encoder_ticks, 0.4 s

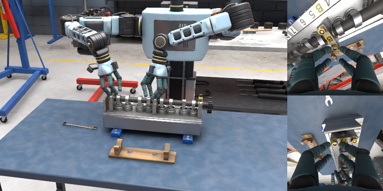R joints 99 81 -100 130 99 -74 -125, 374 -231 991, 4 29 -96, -99 14 0, 20, tips 18 -18 131, 19 18 131, -19 18 131, -19 -18 131. L joints 113 10 -110 113 -92 62 163, 386 -61 989, 26 -15 -95, 50 87 0, 21, tips 19 19 131, 19 -18 131, -19 -18 131, -19 18 131. Torso joints 722. Base. Camera 1542 127 1516, -89 -17 -41, -19 98 -1
3170,2968,906,3525,3176,1210,629,20,18,-18,131,19,18,131,-19,18,131,-19,-18,131,3328,2167,801,3334,996,2753,3908,21,19,19,131,19,-18,131,-19,-18,131,-19,18,131,722,0,0,2048

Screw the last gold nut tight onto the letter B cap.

3199,2908,869,3455,3262,1141,238,20,18,-19,131,19,18,131,-19,18,131,-19,-18,131,3328,2165,801,3334,996,2754,3911,21,19,19,131,19,-18,131,-19,-19,131,-19,18,131,722,0,0,2048
